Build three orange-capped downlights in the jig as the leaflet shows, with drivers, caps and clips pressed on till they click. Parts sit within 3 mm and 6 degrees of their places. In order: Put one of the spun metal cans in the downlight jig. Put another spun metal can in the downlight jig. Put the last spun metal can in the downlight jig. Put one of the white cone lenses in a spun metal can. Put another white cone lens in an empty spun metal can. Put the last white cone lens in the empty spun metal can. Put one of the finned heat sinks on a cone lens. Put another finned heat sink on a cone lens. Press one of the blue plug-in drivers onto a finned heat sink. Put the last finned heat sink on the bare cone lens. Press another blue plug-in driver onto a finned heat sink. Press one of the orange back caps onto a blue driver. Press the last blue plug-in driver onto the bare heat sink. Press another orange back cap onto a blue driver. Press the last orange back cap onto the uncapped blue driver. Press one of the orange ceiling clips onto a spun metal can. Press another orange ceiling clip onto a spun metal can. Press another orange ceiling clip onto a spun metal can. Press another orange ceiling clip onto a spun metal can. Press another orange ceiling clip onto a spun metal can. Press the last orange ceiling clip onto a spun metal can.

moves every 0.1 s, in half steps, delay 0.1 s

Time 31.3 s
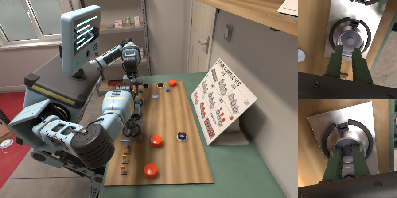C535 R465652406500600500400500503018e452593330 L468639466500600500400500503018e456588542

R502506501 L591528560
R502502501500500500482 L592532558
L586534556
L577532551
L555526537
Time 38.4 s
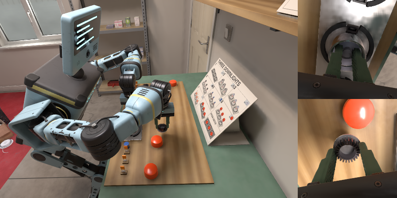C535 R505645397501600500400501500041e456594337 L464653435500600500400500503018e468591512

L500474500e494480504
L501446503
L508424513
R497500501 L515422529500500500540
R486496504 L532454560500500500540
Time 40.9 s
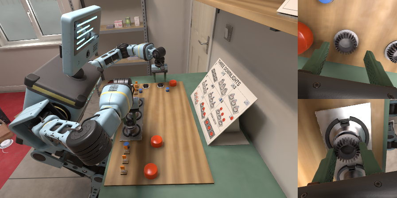C535 R465644406500600500400500495041e451589330 L509650520500600500400500503062e444601562

R501506498 L506526496
R501514498 L505532498
R500520500 L500526500
R500518500 L498516499
R498514499 L500508500
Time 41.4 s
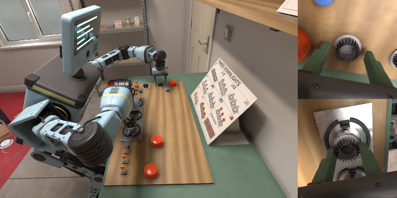C535 R465647406500600500400500495041e451591330 L510656519500600500400500503062e445603561

R498508499
hold
L500500500500500500460
L500500500500500500460
L500500500500500500460
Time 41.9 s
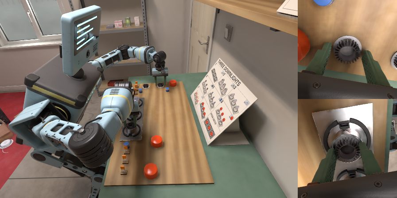C535 R464648406500600500400500495041e452592330 L510657519500600500400500503047e445603561

L500500500500500500460
L500500500500500500490
L500500500500500500490
L500500500500500500490
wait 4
R500504500500500500512 L490484488
L478468471
L458464445500498500500
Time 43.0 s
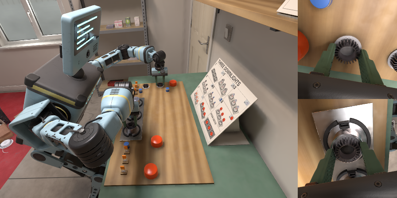C535 R465648406500600500400500495052e452592330 L508655517500600500400500503041e445603562

R500496500 L440468423
R500478500 L432470416e503476492
R500462494 L431472414500498500500e510474484
R494466462498502499500 L431474414e513476481
R491482429500506500493 L431474414499498502500e517476476
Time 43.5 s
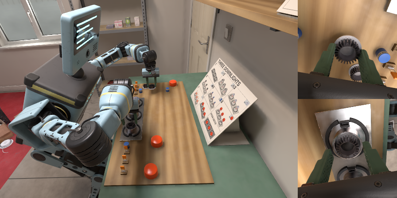C535 R464643405500600500400500495053e451590330 L492647497501600500400501501041e446597560

R488510409500508500500 L432472412
R487536406500508500500e435532421 L432474412499498502500
R488540426500506500500 L431484414
R492530452500504500500 L434494417
R495518477 L447508434498498499500
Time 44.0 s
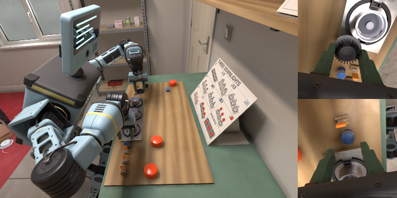C535 R461648383501600500400501502046e436595311 L472641473500600500400500500041e452590550

L463514455
L480512478
hold
hold
hold
hold
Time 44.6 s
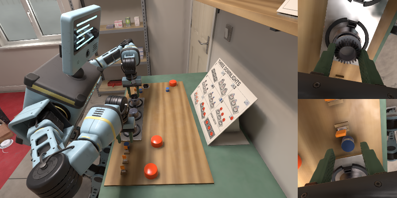C535 R461650381501600500400501502046e433597309 L465643465500600500400500499041e457589542

R500512500 L502502501
R499524502 L502508501
R499526502 L500516500
R500522500 L500520500
R500516500 L500518500
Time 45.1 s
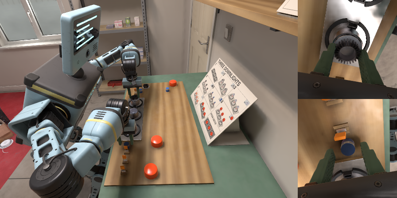C535 R461654382501600500400501502046e434599309 L465645465500600500400500499041e457590543

R500508500500502500500 L500514500
L500508500
hold
R500500500500500500460
R500500500500500500460
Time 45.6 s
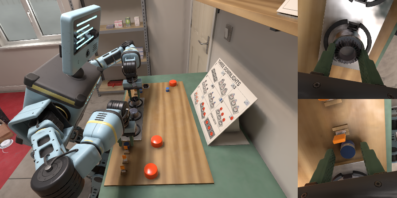C535 R461656382500600500400500503043e434600309 L465648465500600500400500499041e457592543

R500500500500500500464
hold
hold
hold
R500486500 L500502500500500500511
R500468500
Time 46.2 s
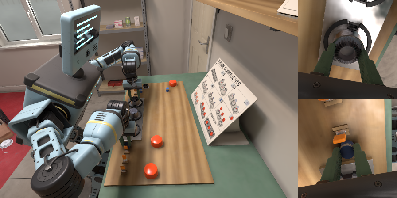C535 R461656382500600500400500503022e434600309 L465648465500600500400500499041e457592543

R500446500e494468504
R500430500e494464504 L500496500e497490497
R500440500e496474505 L500480500
R500460500 L501464503
R500480500 L508454524
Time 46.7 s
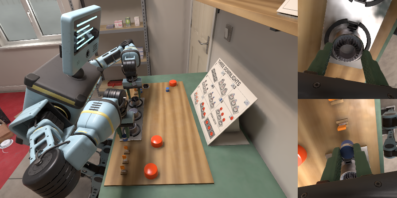C535 R461641382501600500400501503022e433593310 L465645465500600500400500499052e457590542

L515452552500502500510
L524476581
L528504599
L530520606501502503500e445530570
L532520607e440526566
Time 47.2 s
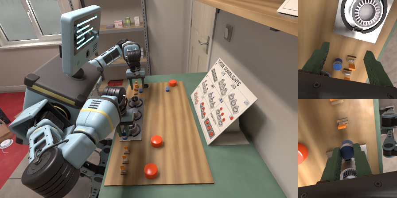C535 R461639382501600500400501503022e433592310 L471639484500600499400500500062e448591555

L532520607502502501500
L533520605501502498500
L531522604500502500500
L527524597502502501500
L520530564
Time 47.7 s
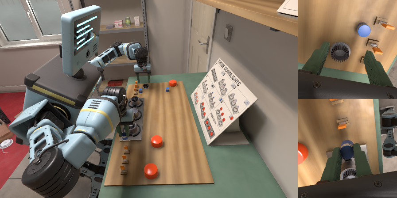C535 R461639382501600500400501503022e433592310 L480645513500600499400500502062e432600571

L510532531
L503520510
L501506503
hold
hold
L499514497
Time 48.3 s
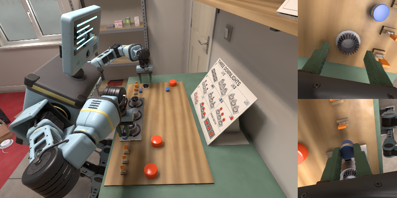C535 R461639382500600500400500503022e433592310 L482650520500600500400500503062e428604574

L499526497e497500501
L498530499
L498526499
L500518500
L500508500
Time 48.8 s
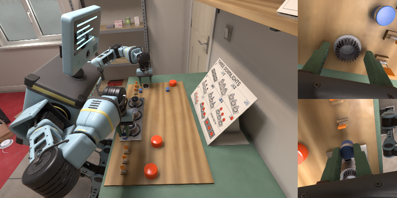C535 R461639382500600500400500503022e433592310 L482656519500600500400500503062e428604574

hold
hold
L500500500500500500460
L500500500500500500460
L500500500500500500460
